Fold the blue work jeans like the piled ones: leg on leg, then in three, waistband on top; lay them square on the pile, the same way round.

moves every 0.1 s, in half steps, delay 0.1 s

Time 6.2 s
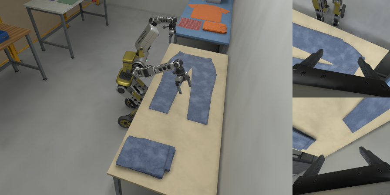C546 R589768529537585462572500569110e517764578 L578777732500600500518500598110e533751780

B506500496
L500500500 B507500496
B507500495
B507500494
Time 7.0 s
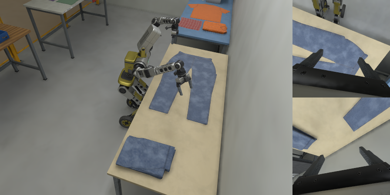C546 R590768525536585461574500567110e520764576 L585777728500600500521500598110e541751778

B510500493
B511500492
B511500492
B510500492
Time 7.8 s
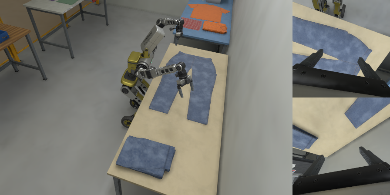C546 R591768519534585459577500564110e523764573 L595777722500600500525500597110e553751773

B510499493
B510499493
B510500493
B509500493
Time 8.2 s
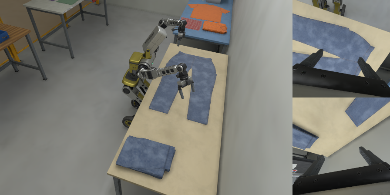C546 R592768516533585458578500562110e525764571 L600777719500600500527500596110e560751771

B508500493
B508500494
B508500495
B507500496
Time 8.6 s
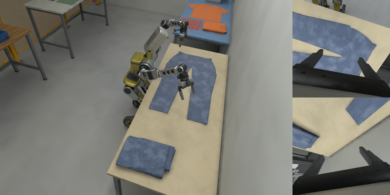C546 R592768513533585458580500561110e526764570 L605777715500600500529500596110e565751769

B505500496
B504500496
B504500497
B504500498
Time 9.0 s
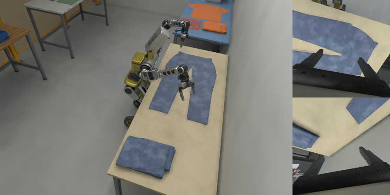C546 R592768511532585457580500560110e527764569 L608777714500600500530500595110e568751767

B503500498
hold
hold
hold
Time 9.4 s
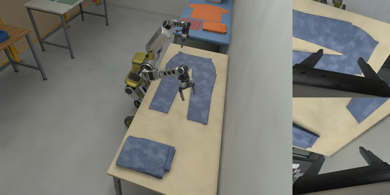C546 R593768510532585457581500559110e528764568 L609777713500600500531500595110e570751767

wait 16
L502498504500498500500
L505496508498494498500
L507494515494490497500
L510492523492484495500
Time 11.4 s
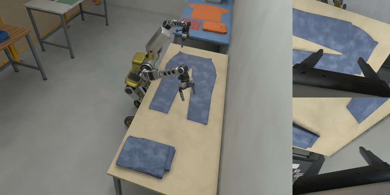C546 R593768510532585457581500559110e528764568 L610777714501600499528501596110e570751767

L513490531489478493500e482508524
L515486539487474493500e476510528
L516486547485472493500e477514532
L518486553483468491500e475520536
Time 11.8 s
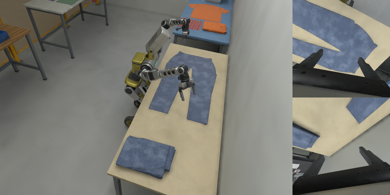C546 R593768510532585457581500559110e528764568 L613774721506599491512509599110e566753772

L519486559479464492500e473526540
L522488566477460492500e474532544
L522492572473458494500e474538546
L522498576471456494500e474544546
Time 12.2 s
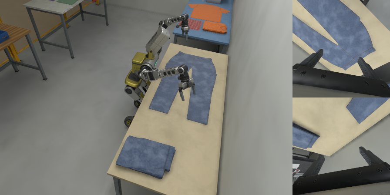C546 R593768511532585457581500559110e528764568 L617772734517596478485525596110e561758781

L523504578470456497500e476552546
L525510578466456499500e482558546
L529518578462454501500e486564543
L532526574462456503500e491568539
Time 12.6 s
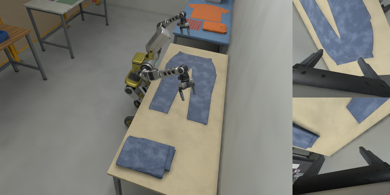C546 R593768511532585457581500559110e528764568 L622773751528588462456547577110e556770791

L534534565460460507500e501572534
L539540555459462509500e508574529
L546548542459464513500e518576523
L552552528459466515500e527576516
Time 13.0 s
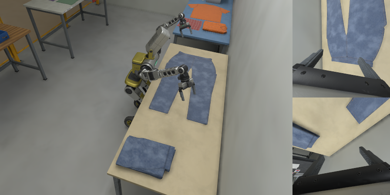C546 R593768511532585457581500559110e528764568 L630781765537576446435563542110e556785799

L561554511457468520500e537572507
L568556494458472526500e546566498
L572560478460472531500e555560489
L577558463463472535500e559552483
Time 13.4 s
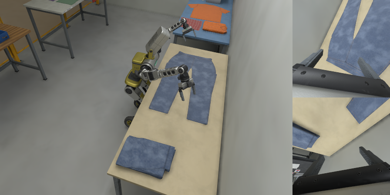C546 R593768511532585457581500559110e528764568 L644793766539563433418557506110e564801801

Re496498498 L578556453465474537500e560540477
Re498498500 L578552445467474541500e558526473
L575548440473474542500e558516471
L571546436479474542500e557508467
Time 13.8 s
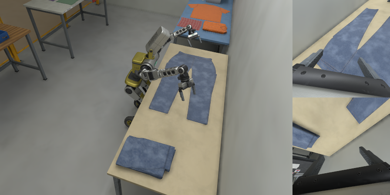C546 R593768510532585457581500559110e527764568 L658803757536556426408533480110e577810796

Re498498500 L567542432483474540500e553500465
L563536433487474539500e551492466
L559530433491474537500e549486462
Re504504500 L555522435495472533500e543478460
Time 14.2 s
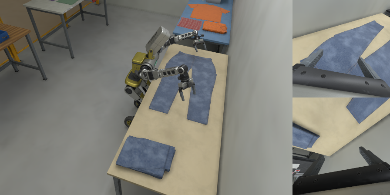C546 R593768511532585457581500559110e527763568 L675813740532558425409496458110e589810788

L549516440498472528500e537472463
L546508448502472526500e533466461
L544502454504472522500e533462459
L543496460505470518500e529464459
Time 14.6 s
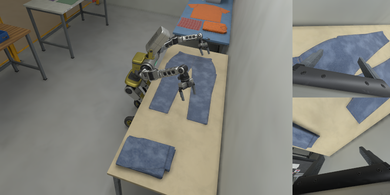C546 R593768511532585457581500559110e528764568 L685816728534565432423478440110e598804779

L540490469505470514500e521464464
L534486479507472509500e513460469
L531482491510472505500e508458473
L526478502512474503500e506460475
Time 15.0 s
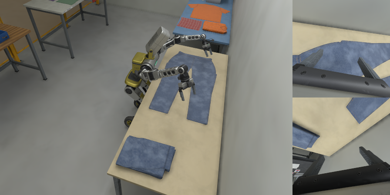C546 R593768511532585457581500559110e528764568 L693814722541571443440474424110e603796770

L521478514514476501500e500464482
L516480525516478501500e499466484
L511482533518480500500e497468488
L505484538520484500500e497472490
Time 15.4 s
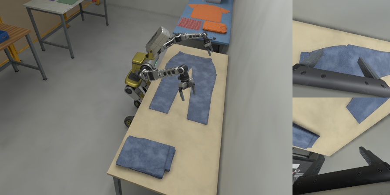C546 R593768511532585457581500559110e528764568 L698810725549577459454483413110e604788766

L503486540520486500500e493476493
L501486538516486499500e492480499
L499488536514488499500
L499492530512492501500
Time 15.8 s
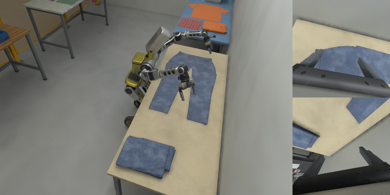C546 R593768510532585457581500559110e528764568 L698806734553581475464495407110e603783765

L500494520508496501500
L499496510504498500500
L498498504502498500500
L500500500
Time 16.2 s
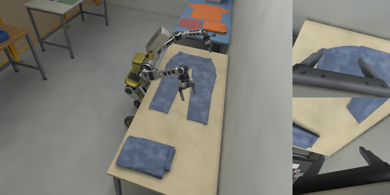C546 R593768511532585457581500559110e528764568 L698805738553583481467500406110e602781765

hold
hold
R506506501504506496500
R516512503507512493497
